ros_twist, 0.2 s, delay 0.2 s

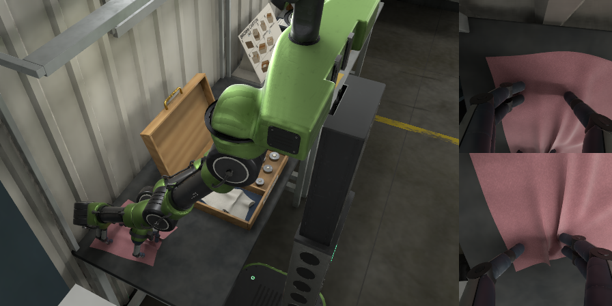R 448 225 17, 0 0 -100, 0 -100 0, 56, tips 0 -26 145, 12 45 147, -12 49 147. L 601 230 17, 1 0 -100, -1 -100 0, 62, tips 0 55 146, 12 -24 146, -12 -25 146. Base. Camera -180 788 1357, 31 -62 -73, -89 -45 0

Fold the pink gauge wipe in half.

right_twist: {linear: {x: 0.000, y: 0.000, z: 0.000}, angular: {x: 0.00, y: 0.00, z: 0.00}}
right_gripper: {position: 0.039}
right_thumb: {thumb_x: 0.000, thumb_y: 0.000, thumb_z: 0.000}
right_index: {index_x: 0.000, index_y: 0.000, index_z: 0.000}
right_middle: {middle_x: 0.000, middle_y: 0.000, middle_z: 0.000}
left_twist: {linear: {x: 0.000, y: 0.000, z: 0.000}, angular: {x: 0.00, y: 0.00, z: 0.00}}
left_gripper: {position: 0.043}
left_thumb: {thumb_x: 0.000, thumb_y: -0.009, thumb_z: 0.003}
left_index: {index_x: 0.000, index_y: 0.000, index_z: 0.000}
left_middle: {middle_x: 0.000, middle_y: 0.000, middle_z: 0.000}
cmd_vel: {linear: {x: 0.000, y: 0.000}, angular: {z: 0.00}}
